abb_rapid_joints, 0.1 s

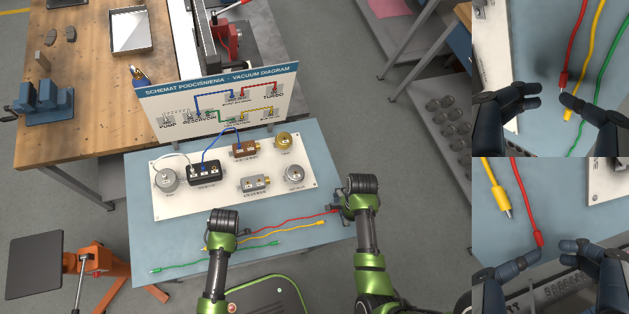R joints 23 -7 97 -7 -112 -10, 386 -365 41, 28 -12 -95, 93 -21 30, 23, tips 0 -21 130, 12 19 131, -12 19 130. L joints -25 -2 92 5 -109 24, 425 77 41, 34 4 -94, -94 6 -34, 23, tips 0 21 130, 12 -20 131, -12 -20 130. Torso joints 808. Base. Camera 255 85 1075, 39 -13 -91, -31 -95 0
T_ROB_R: MoveAbsJ [22.9,-6.8,96.9,-7.1,-111.8,-10.1], vmax, fine, tool0;
T_ROB_R: g_MoveTo 23.0;
T_ROB_R: Set_thumb [0.0,-20.7,129.6];
T_ROB_R: Set_index [11.5,19.4,130.7];
T_ROB_R: Set_middle [-11.5,19.5,130.3];
T_ROB_L: MoveAbsJ [-25.3,-1.9,91.7,4.8,-109.4,24.0], vmax, fine, tool0;
T_ROB_L: g_MoveTo 23.1;
T_ROB_L: Set_thumb [0.0,20.6,129.6];
T_ROB_L: Set_index [11.5,-19.6,131.0];
T_ROB_L: Set_middle [-11.5,-19.6,130.4];
Set_torso [808.0];
Set_base [0.0,0.0,0.0];

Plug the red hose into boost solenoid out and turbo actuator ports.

T_ROB_R: MoveAbsJ [23.3,-6.7,95.6,-8.6,-111.9,-9.7], vmax, fine, tool0;
T_ROB_R: g_MoveTo 22.9;
T_ROB_R: Set_thumb [0.0,-20.5,129.5];
T_ROB_R: Set_index [11.5,19.3,130.7];
T_ROB_R: Set_middle [-11.5,19.4,130.4];
T_ROB_L: MoveAbsJ [-25.4,-0.3,88.9,4.8,-111.9,24.0], vmax, fine, tool0;
T_ROB_L: g_MoveTo 23.5;
T_ROB_L: Set_thumb [0.0,20.2,129.4];
T_ROB_L: Set_index [11.5,-19.5,130.9];
T_ROB_L: Set_middle [-11.5,-19.6,130.5];
Set_base [0.1,0.0,0.0];
